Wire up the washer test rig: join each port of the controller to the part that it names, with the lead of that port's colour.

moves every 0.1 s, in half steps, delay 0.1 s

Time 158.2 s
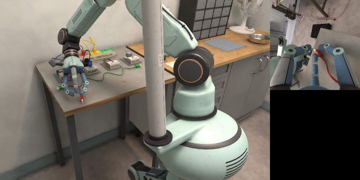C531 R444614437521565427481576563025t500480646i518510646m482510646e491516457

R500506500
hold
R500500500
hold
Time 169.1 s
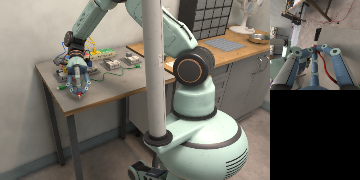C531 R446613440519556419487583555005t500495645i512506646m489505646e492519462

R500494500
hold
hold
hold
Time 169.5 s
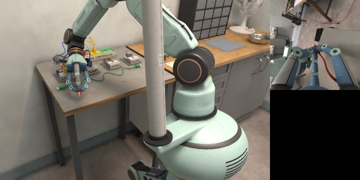C531 R446611440519556419487583555005t500495645i512506646m489505646e492518461

R501484504507498502500
R503464510516496506500
R507442519528494511500
R512424528538492516500t500510495i479492488m521493488
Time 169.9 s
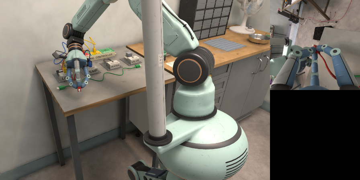C531 R447606442518563424484578561005t500495645i512506646m489505646e495514459

R516414543544490517500
R521418554542492517500
R525422568542492517500
R529430575539492514500
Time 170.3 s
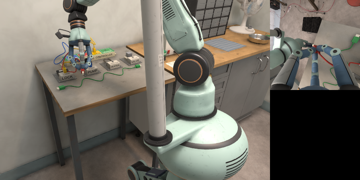C531 R450591450513583445472556578005t500495645i512506646m489506646e510498451

R530436579535492513500t500509494i478491486
R531442583535492513500
R536448585535492513500
R538454583533492514500
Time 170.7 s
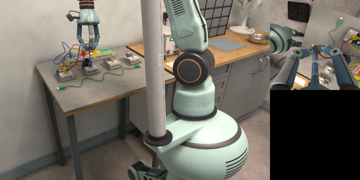C531 R457576470505596474462526589005t500495645i512506646m489506646e524490445

R542460584535494513500
R549466586535494513500t500508495i478492487m521492487
R554476582534492511500
R560484583534492511500
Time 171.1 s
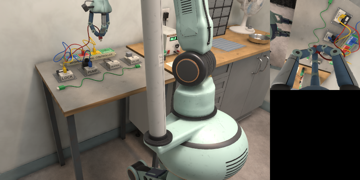C531 R467568490495600498456499590005t500495645i512506646m489506646e536485440

R564490580535494513500
R568494579533494514500
R564500573530494512500
R558502567528494511500
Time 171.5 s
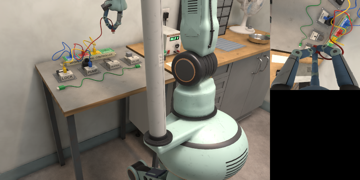C531 R481565508485596522453473584005t500495645i512506646m489506646e545482432

R545502550523496508500
R532502535516498506500t501507496m522493487
R519502522509498502500
R510502512504500501500
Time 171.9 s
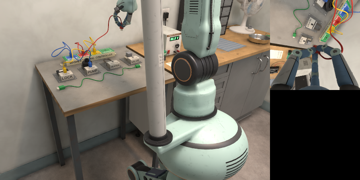C531 R489565518478591535452459578005t500495645i512506646m489506646e548481427

hold
R500500500502500499500i477493486
R500500500
Rt501507497
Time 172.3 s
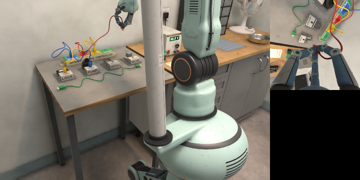C531 R490565519478591537452458577005t500495645i512506646m489506646e548481427

R499500502
R494502514t501507497
R487504528t501507496
R480506549t501507496
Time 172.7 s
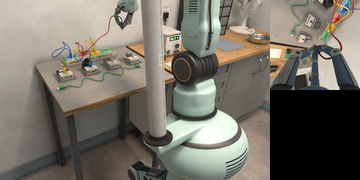C531 R489566521479591537452458577005t500495645i512506646m489506646e548481428

R475506565t501507496
R473508574
R476512577
R487520578t500512493i481490489m519489488
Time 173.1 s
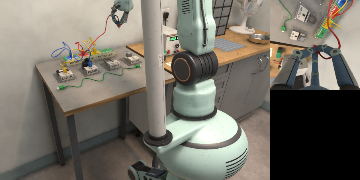C531 R484567535479591536452458577005t500495645i512506646m489506646e541484439

R501526577
R521534569
R536540561
R546544552
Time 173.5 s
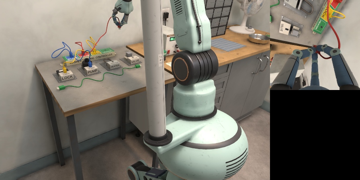C531 R486574551479591536452458577004t500496645i512506646m489506646e535489452

R550546546
R551544542
R548540537
R539532529
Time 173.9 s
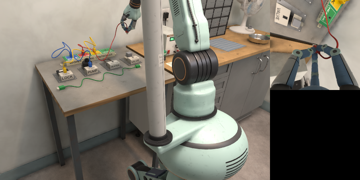C531 R496583561478591536452458577004t500496645i512506646m489506646e534493461

R528522519
R516512512
R508508506
hold
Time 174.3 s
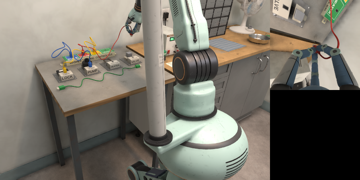C531 R502588565478590537452457577004t500496645i512506646m489506646e535495465

hold
hold
hold
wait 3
R501500498
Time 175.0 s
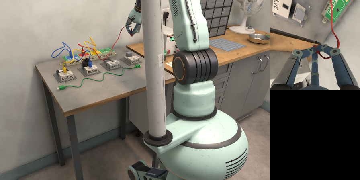C531 R502588565479591537452457577004t500496645i512506646m489506646e535495465

R502502485501500502500
R502504468
R503506451501498502500
R504508439503498503500
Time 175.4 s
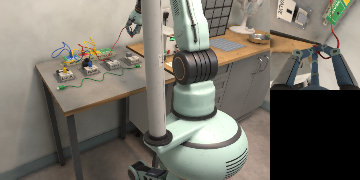C531 R502589561478590537453457577004t500496645i512506646m489506646e536494463

R505510434503498503500
R504512432501498504500
R505516434501498504500
R504524439501498502500
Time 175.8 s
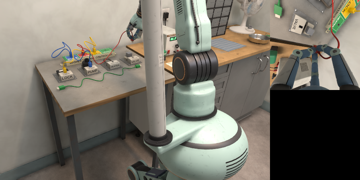C531 R503591547475589539453454575004t500496645i512506646m489506646e538489453

R505538451501496502500
R503550466
R503548482501500502500
R500540492
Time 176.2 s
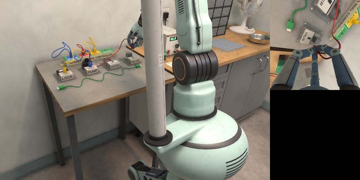C531 R504600537473588539452452574004t500496645i512506646m489506646e539487449

R501528496
R500516500500498500500
hold
hold
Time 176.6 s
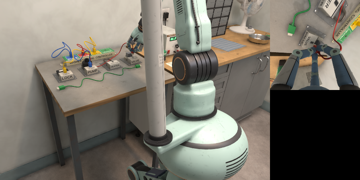C531 R504605537472588539452452573004t500496645i512506646m489506646e538488452

hold
R500508500503502497500
R500516500505504496500
R499518498503502497500
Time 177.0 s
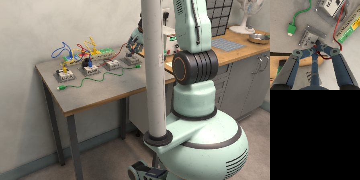C531 R504606537474587541452451573004t500496645i512506646m489506646e538489453

R500518500501502498500
R500516500
R500512500
R500510500
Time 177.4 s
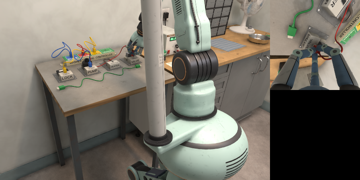C531 R504609537475587542452451573004t500496645i512506646m489506646e536490455

R500510500
R498510501i481489488
R499510502
hold
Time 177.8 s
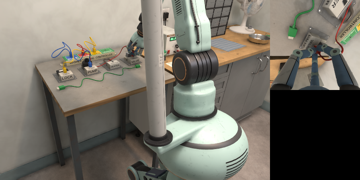C531 R504610536475587543453451573003t500497644i512506646m489505646e536490455

hold
R497514503t500512493i478488486m522489486
R497518503t500513491i476488484m524488483
R497520505t500512492m525488483
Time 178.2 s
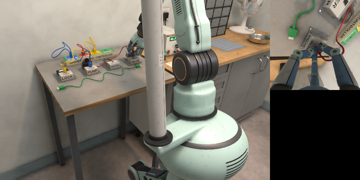C531 R504611536475587543453451573002t500499643i512505646m489505646e536490456

R497522505i476488484m524488484
hold
hold
R496514507
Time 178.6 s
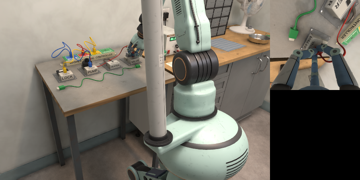C531 R505612536475587543453451573001t500500642i512505646m489504646e536491456

hold
hold
R497508503t500508495i482491489m519491488
R498504501t500503499i493497497m507497497
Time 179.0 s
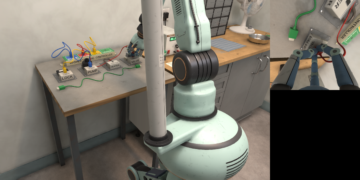C531 R505612536475587543453451573001t500500642i512505646m489504646e536491457

R500500500t500499500i501500500m500501500
R500496500t500497500i503501500m498502500
R497494505499496502500t500495500i504502500m496502500
R496492507499490504500t500482503i508506500m492506500
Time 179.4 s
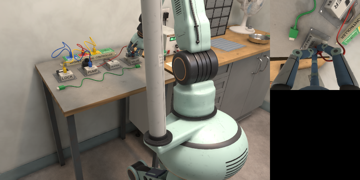C531 R504611536475587542452451573006t500498642i515506646m487506646e536490456

R498490509499474502500t500482503m492506500
R500490508500456500500t500485503i502503500m496504500
R503492510500442500500
R503496510501432502500t500498501i498500500
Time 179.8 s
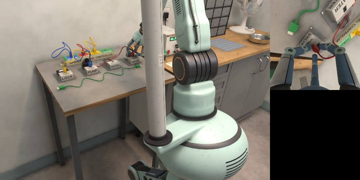C531 R504609538465587534436451560028t500479646i520511646m480511646e537491457

R505498509501428502500
R503498510501426502500
R503500510499428502500
R501502510499430502500
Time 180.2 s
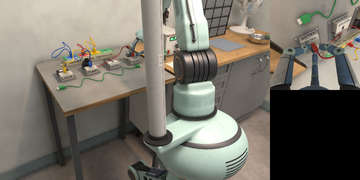C531 R504608539451587511415450518028t500478646i519511646m481511646e539495466

R500502508501432502500
R498500507501436502500
R498500507500444500500
R498500507500452500500
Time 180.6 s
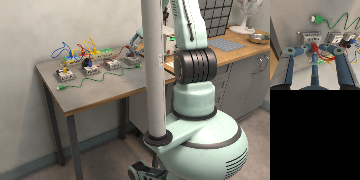C531 R504608540451586486417449476028t500478646i519511646m481511646e540503477

R499500504498462501500
R499500502498472501500
R499502502500484500500
R498500501500492500500
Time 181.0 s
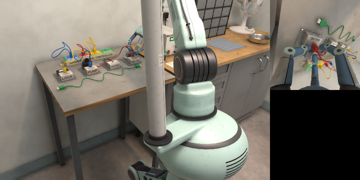C531 R504609541457586473426449455028t500478646i519511646m481511646e538508484

R500500500
hold
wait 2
R498496499502500501500t500510500i491495500m510495500
R498494499t500503499i496498499m504498499
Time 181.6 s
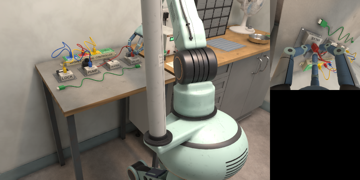C531 R504609541457586472427449454028t500478646i519511646m481511646e538509484

Rt500503500i497498500m503499500
Rt500504500i496498500m504498500
Rt500503501i497498501m503498501
Rt500504500
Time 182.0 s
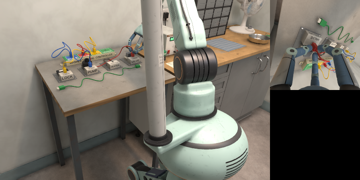C531 R504608540457586473428449453017t500483646i514508646m486509646e538509484

R498504501t500502499i497498498m503498498
R498508501t500504497i494496496m506497496
R500512500
R500516500t500502499m505497497
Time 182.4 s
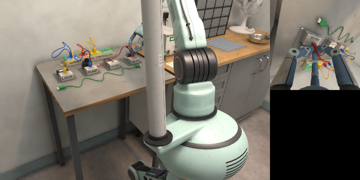C531 R503608540457586473428449453010t500488645i512507646m489507646e538509484

R501520502
R501524502
R500526500
R499526498
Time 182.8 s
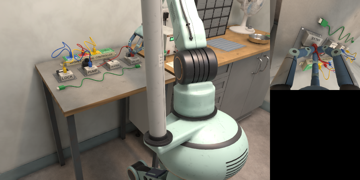C531 R503609541456586473428448453011t500490644i510510645m487509646e538509485

hold
R499524498
hold
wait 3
R498530499
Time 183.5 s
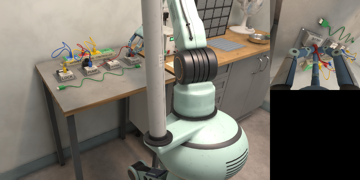C531 R504610541455585473428448453012t500490644i510511644m486510646e538510485

R498534499
R499534498i496492499
Ri493494497
hold
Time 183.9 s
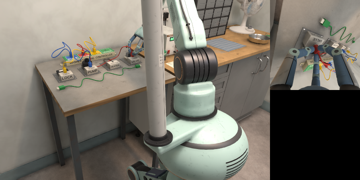C531 R504611541455585474429448453015t500490644i515509647m487514644e538510485

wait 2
R498526494
R498530494
R498536494
Ri491495496
